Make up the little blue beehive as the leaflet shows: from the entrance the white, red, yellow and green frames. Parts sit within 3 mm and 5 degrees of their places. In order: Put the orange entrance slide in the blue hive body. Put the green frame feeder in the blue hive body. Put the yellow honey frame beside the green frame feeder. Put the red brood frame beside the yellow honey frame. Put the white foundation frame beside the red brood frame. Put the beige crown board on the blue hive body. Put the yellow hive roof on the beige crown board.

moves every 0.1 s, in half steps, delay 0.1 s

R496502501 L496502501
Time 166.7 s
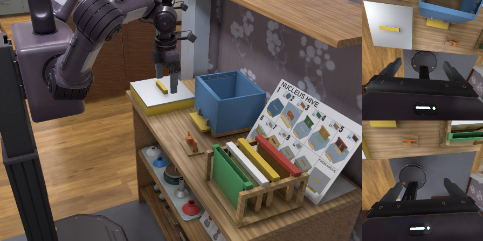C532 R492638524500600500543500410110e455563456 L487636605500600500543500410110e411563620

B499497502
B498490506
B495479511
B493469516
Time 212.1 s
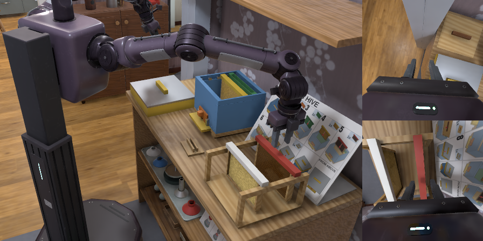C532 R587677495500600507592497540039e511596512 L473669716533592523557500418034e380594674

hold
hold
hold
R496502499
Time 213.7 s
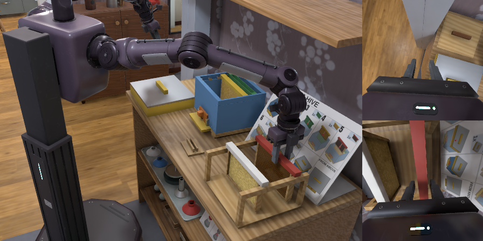C532 R588690492500600500591500540039e513603512 L473669716533592523557500418034e380594674

hold
hold
hold
hold
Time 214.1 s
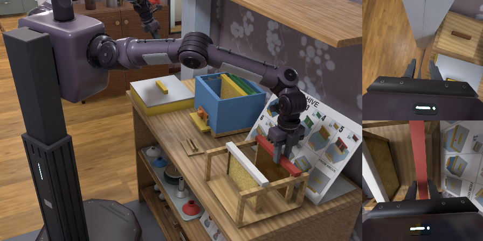C532 R588690492499600500591501540023e513603512 L473669716533592523557500418034e380594674

hold
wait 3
R494498500
hold
hold
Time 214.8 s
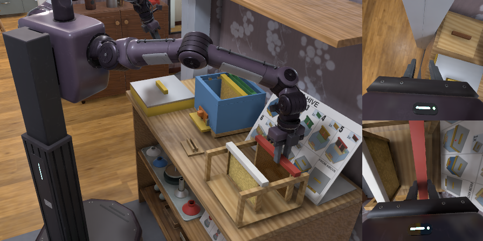C532 R588690492499600500591501540023e513603512 L473669716533592523557500418034e380594674

R494476500
R494450500501502496500
R492430500503502491500
R487422500505500488500
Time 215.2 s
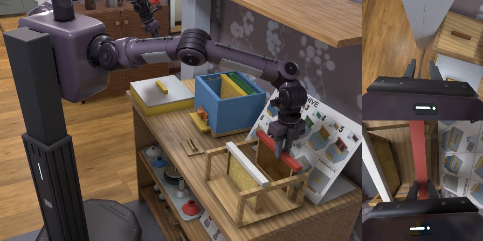C532 R588681492503600501592497540023e510598509 L473670716533592523557500418034e380594674

R482416495507500487500
R477416493508500485500e446448460
R474416491509500482500e437446459
R469410489507500483500
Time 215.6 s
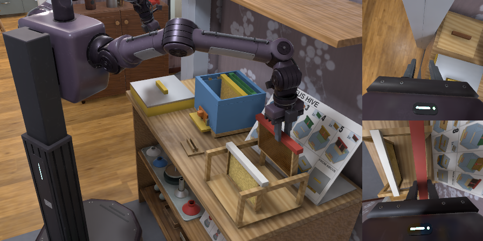C532 R584663490515599506591484539023e497586499 L473669716533592523557500418034e380594674

R464404492506500486500
R460414513507500489500
R458432538506500492500
R456462568504500492500
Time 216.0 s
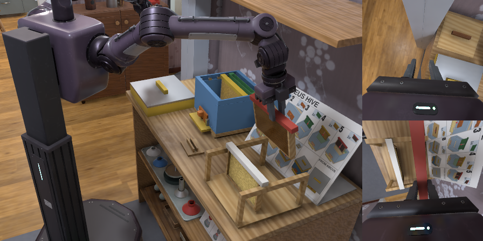C532 R577646492523597510589475538023e486579494 L473669716533592523557500418034e380594674

R457488591503502495500
R460496599
R460498599503500497500
R460498599503500497500
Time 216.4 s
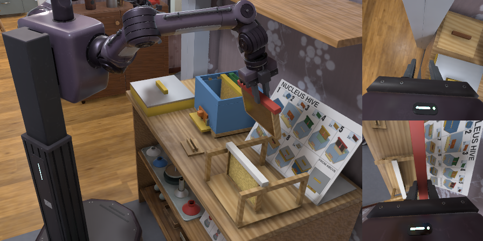C532 R568642511527596510588471537023e476578489 L473669716533592523557500418034e380594674

R460498599503502497500
R462500600503502497500
R463500602503500497500
R463500602503500497500
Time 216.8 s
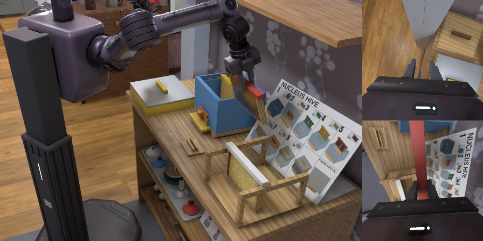C532 R560642534530595511588468535023e475580487 L473669716533592523557500418034e380594674

R464500599e524486524
R464500599501502497500e523472535
R464500599503502495500e530478537
R463500602
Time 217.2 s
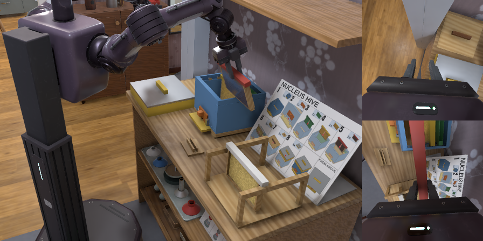C532 R552642559533594512587465534023e481577493 L473669716533592523557500418034e380593674

R464500599503500497500
R464500599
R463500597503500497500
R464504593503500497500
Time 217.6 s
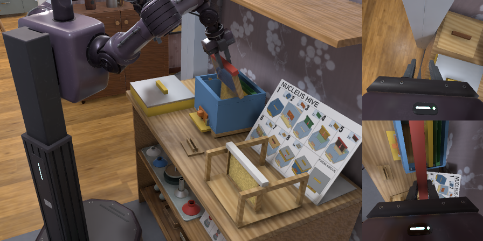C532 R545642581535593513587463533023e490573504 L473669716533592523557500418034e380593674

R467506584503500497500
R476508564501500497500
R483508541501500497500
R491504518
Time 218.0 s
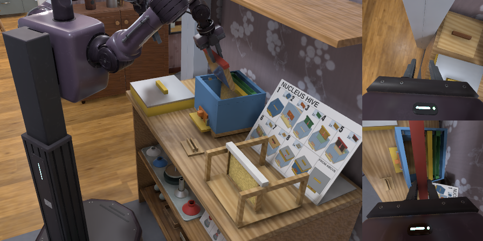C532 R540644596537592513586461532023e494569516 L473670716533592523557500418034e380593674

R494500502
hold
hold
hold
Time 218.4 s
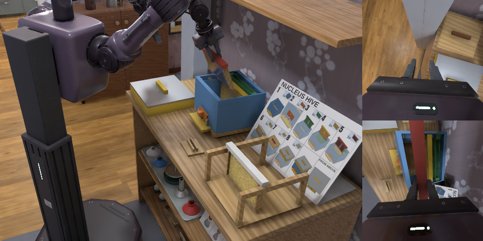C532 R539644597537592514586461532023e494569516 L473669716533592523557500418034e380593674

hold
R498500501
R499500498
hold
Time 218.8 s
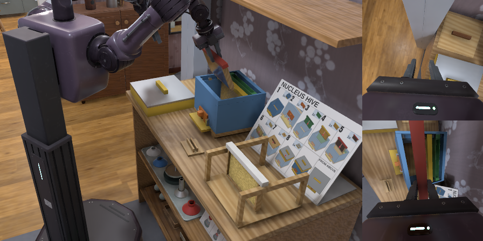C532 R540644597537592513586461532023e494569516 L473669716533592523557500418034e380593674

hold
hold
R502520499501500502500
R509542501499500504500
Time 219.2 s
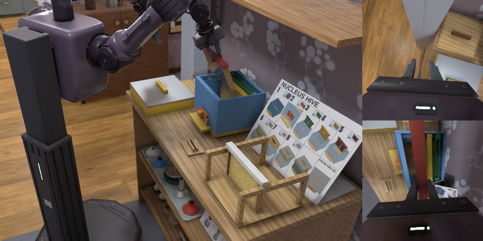C532 R540645597537592514586461532023e494569516 L473669716533592523557500418034e380593674

R518560505499500509500
R524568509495500512500
R524572509495500516500
R522570510493500519500
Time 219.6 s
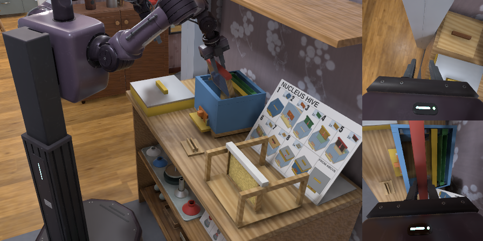C532 R545659598528595511589470533023e500572521 L473669716533592523557500418034e380593674

R521560508493500519500
R519548507494500521500
R517536507492500521500
R517528507492500521500
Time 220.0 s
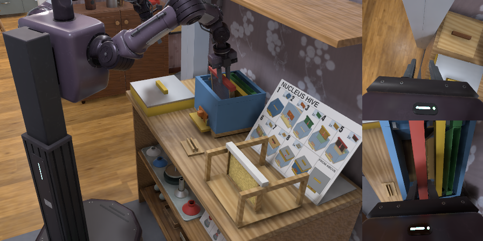C532 R551673600510599504593489534023e508576536 L473669716533592523557500418034e380593674

R514522506495500516500
R511518503497500511500
R504508501498500507500
hold
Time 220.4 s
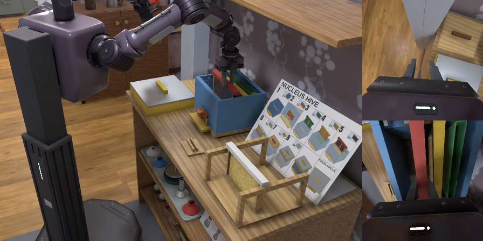C532 R554677602499600500594500535023e510579544 L473670716533592523557500418034e380593674

R496498499
hold
hold
hold
R497508499
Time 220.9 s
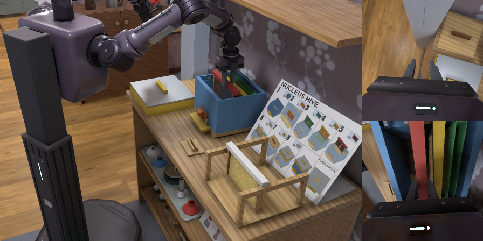C532 R554676602500600500594500535023e510579544 L473669716533592523557500418034e380593674

R497516497
R497520497
R496522499
R496522501
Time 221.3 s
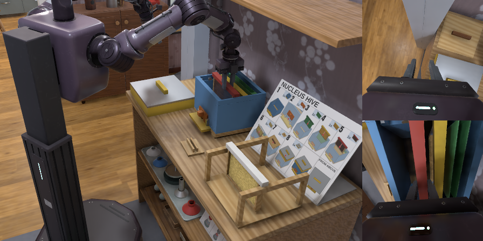C532 R554680601500600500594500534023e511580544 L473669716533592523557500418034e380593674

R497520499500500500510
R497510499500500500508
hold
hold
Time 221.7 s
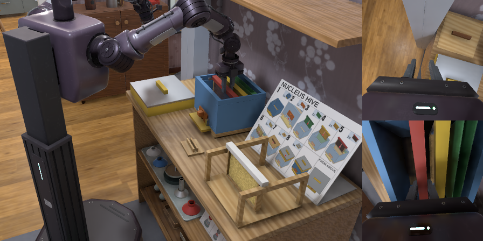C532 R554683601499600500594500534024e512582545 L473669716533592523557500418034e380593674

hold
hold
hold
hold
hold
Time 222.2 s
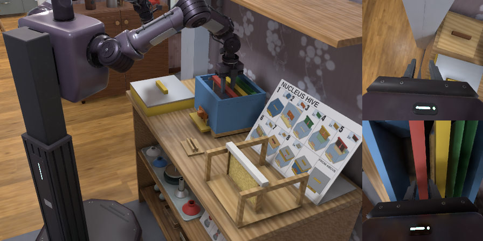C532 R554684601499600500594501535031e512582545 L473669716533592523557500418034e380593674

R497478499
R496456495497500499509e492488500
R495444472492500496500e489484493
R497448444486498496500e489484487
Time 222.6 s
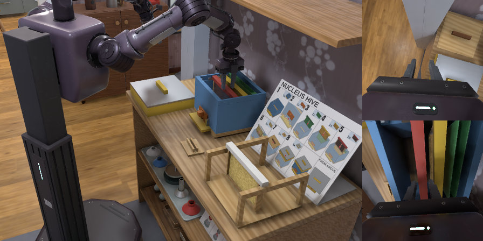C532 R554677600500600499594500535031e511580544 L473670716533592523557500418034e380593674

R500468414477498495500e488484489
R501490395471500494500e487484493
R499498389469500495500e484480497
R500498387471500494500e483478493
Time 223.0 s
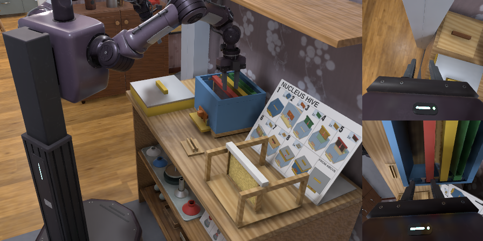C532 R554671578504598479594503535040e507575538 L473669716533592523557500418034e380593674

R501498389477500495500e486484481
R500500391482500495500
R498502392487500498500
R500502393492500500500
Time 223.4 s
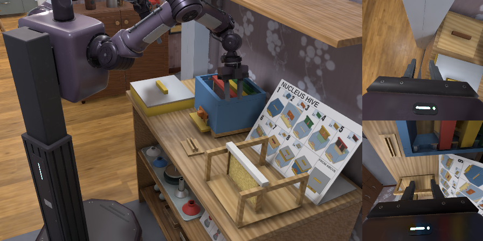C532 R555671557507594466594505535040e504573532 L473669716533592523557500418034e380593674

R501504395498500501500
R499508398503500503500
R500508399510498505500e470502438
R501510401516498505500e464502440
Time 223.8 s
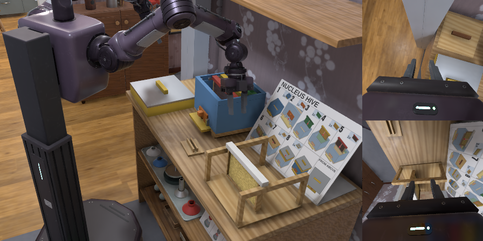C532 R556673534505594467593507535040e500574517 L473669716533592523557500418034e380593674

R502510405523500507500e463504442
R502510407530500509500
R504510411532500509500
R502510420533500511500
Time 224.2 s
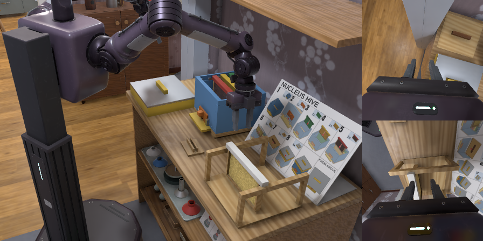C532 R557675513499599487593506537040e491575503 L473669716533592523557500418034e380593674

R501508429533500511500
R502506432535500510500
R501506435535500510500
R500506439534500508500
